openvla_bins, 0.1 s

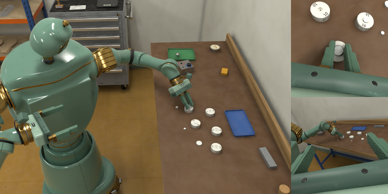R -265 71 938, 82 -32 47, 57 53 -63, 110. L 219 40 1399, 47 88 7, -75 44 -50, 19. Camera 980, -1 -76 -65

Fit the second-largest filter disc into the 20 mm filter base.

128 128 128 128 128 128 255 131 125 120 130 127 129 36
